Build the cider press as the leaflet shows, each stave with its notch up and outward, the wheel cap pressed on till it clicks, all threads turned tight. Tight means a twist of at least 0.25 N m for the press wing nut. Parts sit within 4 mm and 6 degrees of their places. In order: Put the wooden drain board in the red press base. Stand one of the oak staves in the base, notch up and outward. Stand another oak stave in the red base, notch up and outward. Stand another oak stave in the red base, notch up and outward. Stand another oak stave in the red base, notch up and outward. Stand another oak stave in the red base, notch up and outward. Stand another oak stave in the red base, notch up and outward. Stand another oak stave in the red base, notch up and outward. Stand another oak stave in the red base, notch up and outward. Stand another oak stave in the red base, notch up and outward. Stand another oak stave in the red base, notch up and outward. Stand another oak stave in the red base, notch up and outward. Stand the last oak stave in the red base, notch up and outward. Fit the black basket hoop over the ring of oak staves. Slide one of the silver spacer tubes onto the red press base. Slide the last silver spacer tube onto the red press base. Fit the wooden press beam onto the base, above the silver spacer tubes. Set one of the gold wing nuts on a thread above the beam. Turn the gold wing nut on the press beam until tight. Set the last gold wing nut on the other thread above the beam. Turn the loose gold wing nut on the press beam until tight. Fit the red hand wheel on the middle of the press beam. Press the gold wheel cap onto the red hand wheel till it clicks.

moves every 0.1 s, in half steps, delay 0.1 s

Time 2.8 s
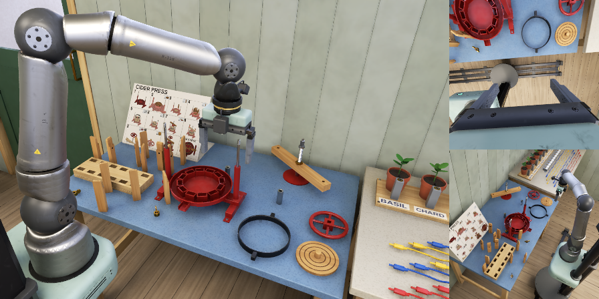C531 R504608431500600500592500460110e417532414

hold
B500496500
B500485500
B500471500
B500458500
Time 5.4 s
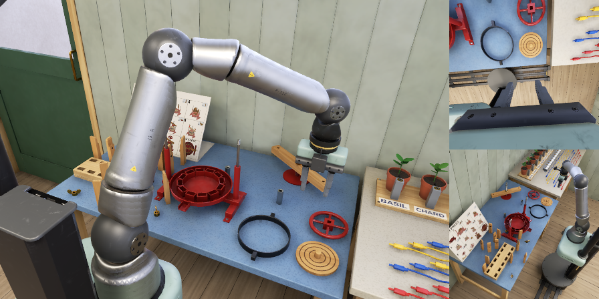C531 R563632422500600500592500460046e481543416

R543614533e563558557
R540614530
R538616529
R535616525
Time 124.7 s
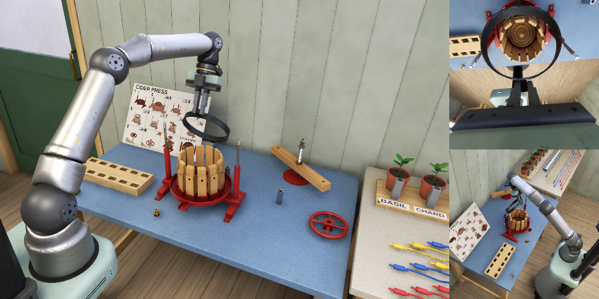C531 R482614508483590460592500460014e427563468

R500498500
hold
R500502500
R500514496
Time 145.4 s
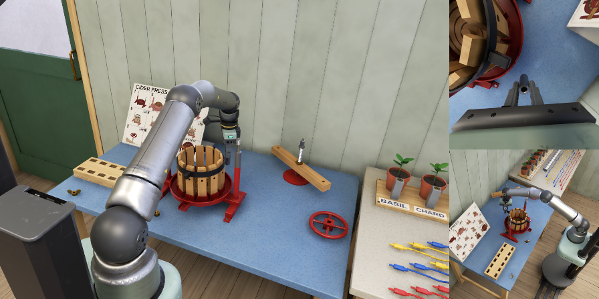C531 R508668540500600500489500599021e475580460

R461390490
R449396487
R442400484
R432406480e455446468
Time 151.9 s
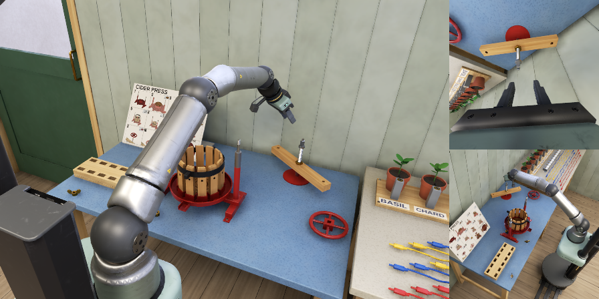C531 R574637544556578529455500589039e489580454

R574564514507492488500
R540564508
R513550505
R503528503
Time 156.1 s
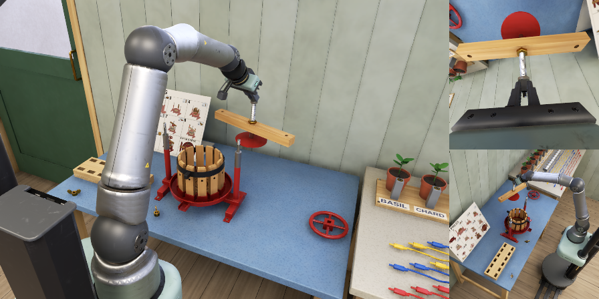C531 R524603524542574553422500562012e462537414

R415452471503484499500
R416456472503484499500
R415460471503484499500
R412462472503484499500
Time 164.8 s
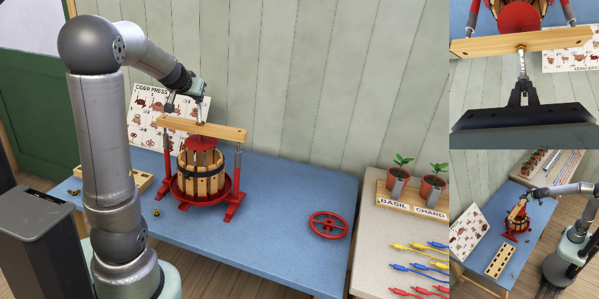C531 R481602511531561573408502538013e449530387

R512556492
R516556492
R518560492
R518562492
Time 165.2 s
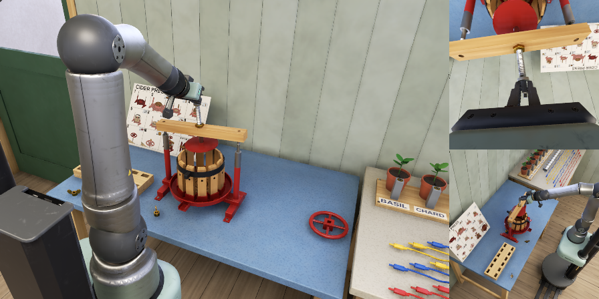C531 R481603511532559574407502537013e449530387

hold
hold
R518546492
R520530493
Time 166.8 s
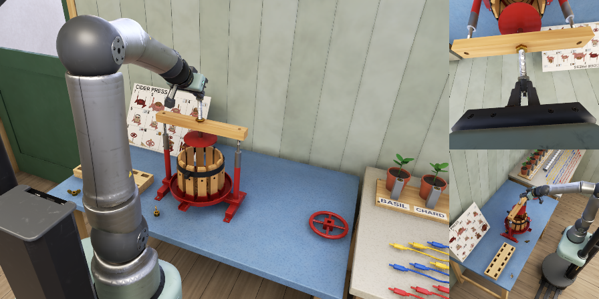C531 R483597511531564571408500540012e449530385

R499500497
R499504497
R499508497
R498510499
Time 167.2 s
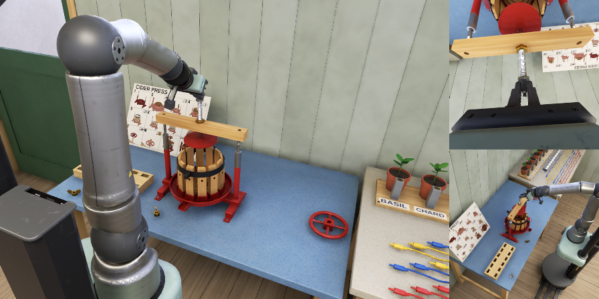C531 R483599511531564571408500540012e449530385

R498512499
R499516497
R502526496
R503540497
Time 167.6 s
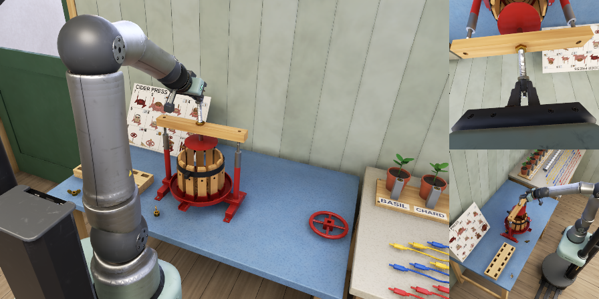C531 R482601511531562572408502538012e449530386

R506550496
R511556494
R516556492
R516560492
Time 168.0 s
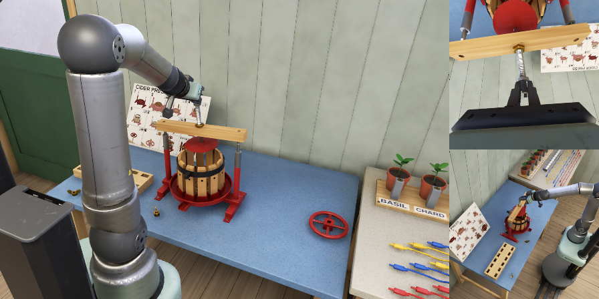C531 R481603511532559574407502538013e449530387

R516562492
hold
hold
R518546492
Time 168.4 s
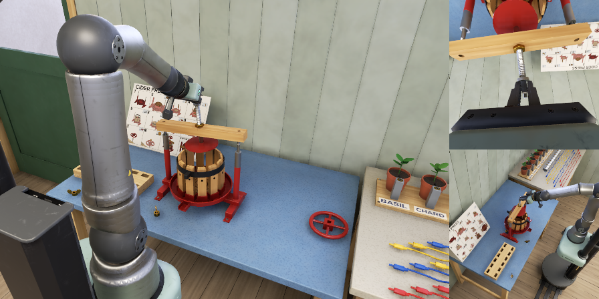C531 R481603511532558575407503538013e449530387

R518530494
R518512492
R518494492
R518476492
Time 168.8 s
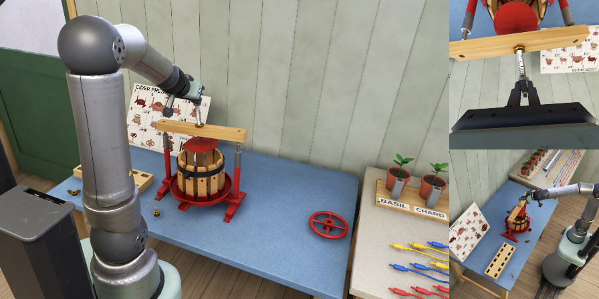C531 R481603511530564571407502537013e449530387

R518462492
R516458492
R508472492
R500488500
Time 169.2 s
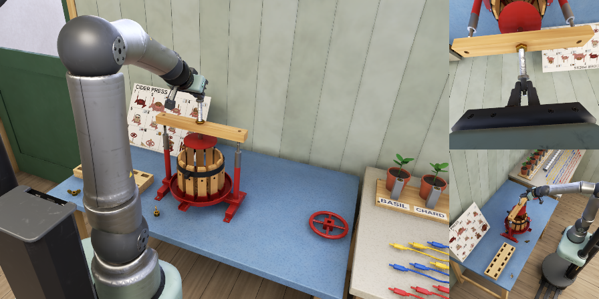C531 R483598510530564570408500540012e449530385

hold
hold
hold
R497498497
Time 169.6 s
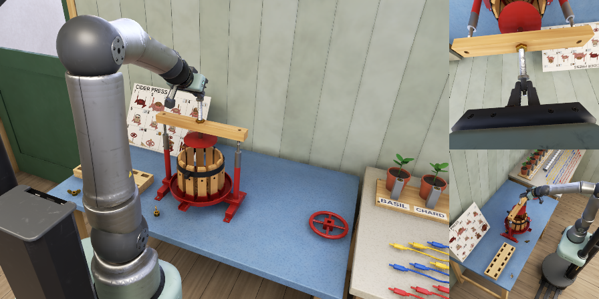C531 R483598511531564571408500540012e449530385

R498500495501502498500
R497500497
hold
hold
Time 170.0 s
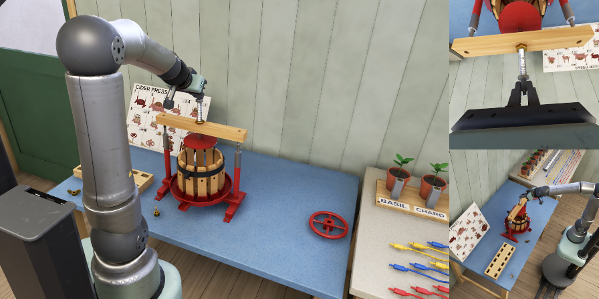C531 R483598510531564570409501540012e449530385

hold
hold
R501494498
R503496497
R503500497
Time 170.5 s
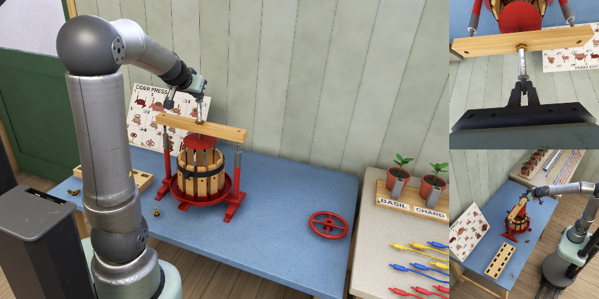C531 R483599510531564570409501540012e449530385

R501506498
R499504497
hold
hold
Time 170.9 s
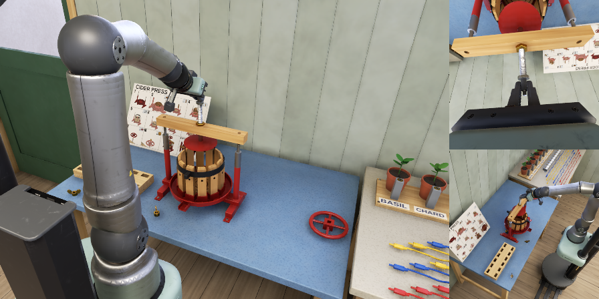C531 R483600510531564570409501541012e449530386

hold
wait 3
R501494498
hold
hold
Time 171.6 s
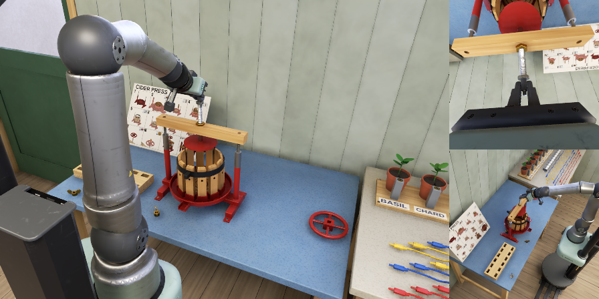C531 R483600510531564570409500540012e449530386

R499500497
R499508497
R499516497
R499518497500498500500
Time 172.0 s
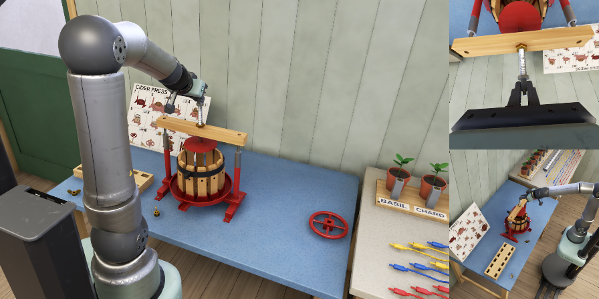C531 R483604510531564570408500540012e449530387

R499520497
R499520497
R499518497
R499514497
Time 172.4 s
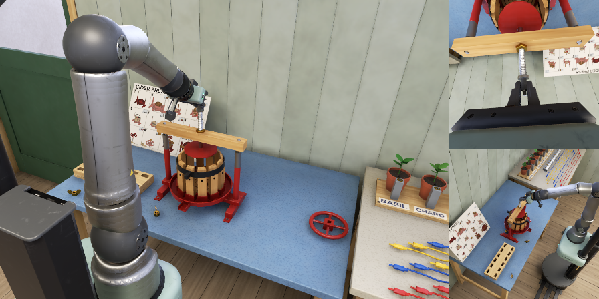C531 R483608510531564570408500540012e450530389

R499510497
R499504497
hold
R499496497
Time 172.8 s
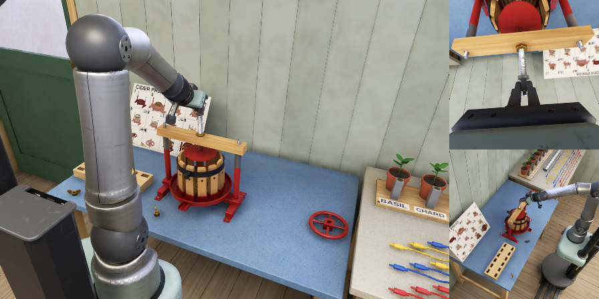C531 R483610510531564570408500540012e450530390

hold
hold
R500498500500500500524
hold
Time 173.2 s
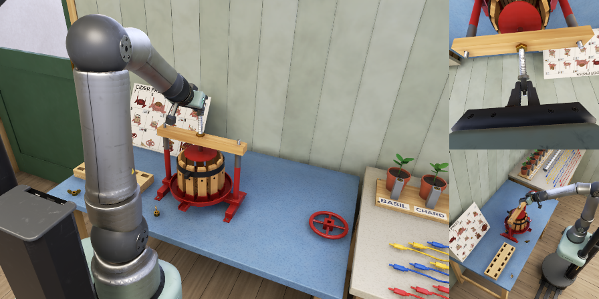C531 R483610510531564570408500540026e451530390

hold
hold
R501498498
R501478498
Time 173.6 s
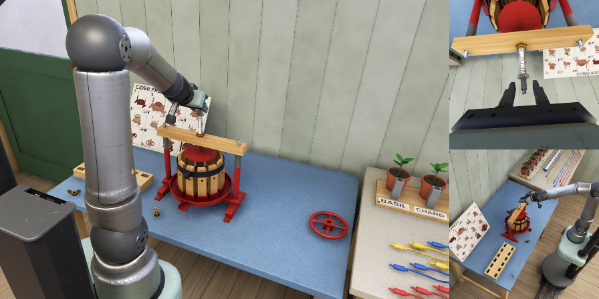C531 R483610510531564570408500540036e450530390

R494454500500502500510
R468442500495508502500
R439446501489516506500
R410474502483524510500
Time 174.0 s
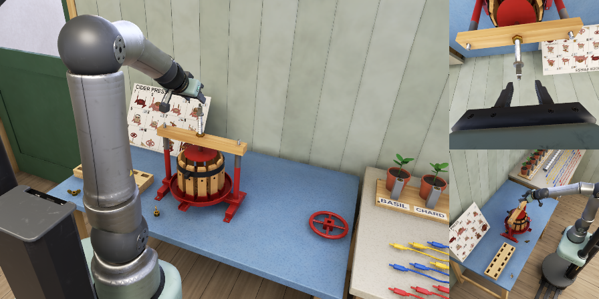C531 R476599510534567566411500546046e448530386

R392504500479528513500
R384528502479530513500
R385542500481530514500
R387554500483528515500
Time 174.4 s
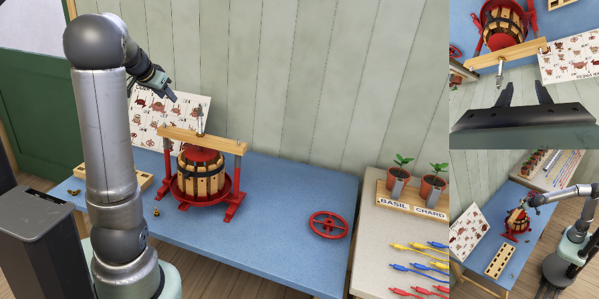C531 R452603509539580546423500564046e448532397

R389558501482526516500
R392562500484526517500
R394566499486526518500
R396568500487526516500
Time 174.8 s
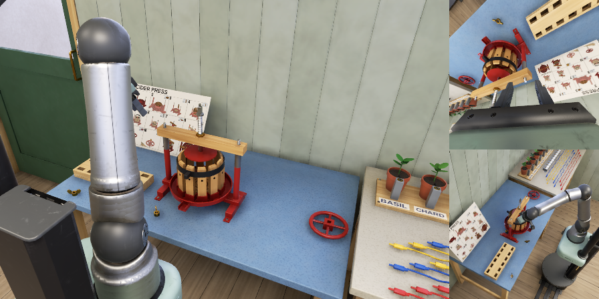C531 R427617509536589528438500579046e444537415

R397572503489526517500
R397576503490524520500
R400576500490524520500
R402578500490524518500
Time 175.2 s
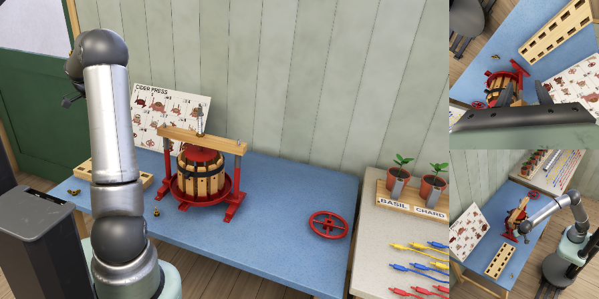C531 R404634509528595514455500589046e437546432

R403580503492522518500
R408582503495522517500
R410586502495522517500
R412590502497520518500
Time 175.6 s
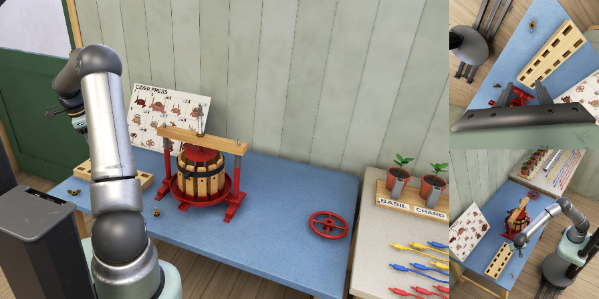C531 R383652509517598504471501596046e428558444

R416592504497518518500
R422596504498518516500
R429600503498518514500
R441600501499514513500
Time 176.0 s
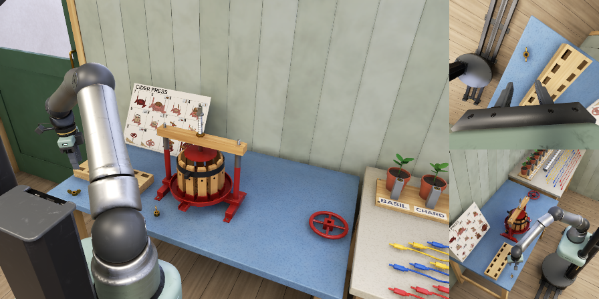C531 R366674509505600500486501599046e419572453

R455596503500510511500
R475582503501506507500
R490564502
R497538501
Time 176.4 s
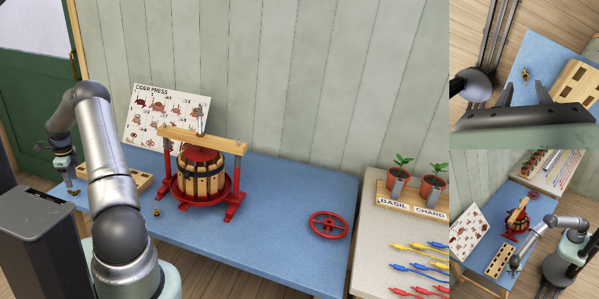C531 R359693510501600499491501600046e414583458

R500518500
R500506500
hold
hold
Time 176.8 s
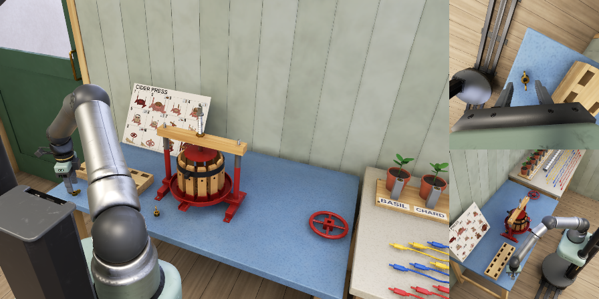C531 R359695510500600500491500600046e413585459

hold
hold
hold
R501500503
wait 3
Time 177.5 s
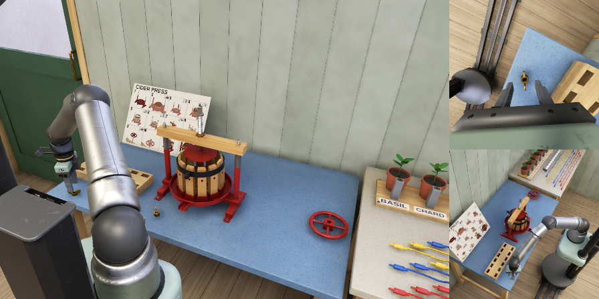C531 R359695510500600500491500600046e414585459

R499516502500502500500
R501534503500504500500
R501540503
R499534502
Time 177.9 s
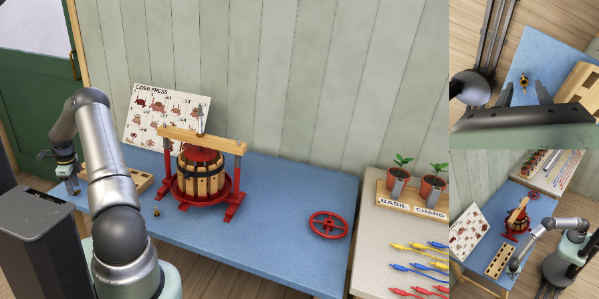C531 R359701510500600500492500600046e412589460

R500522500
R501512498500500500460
R500504500500500500460
R500500500500500500466
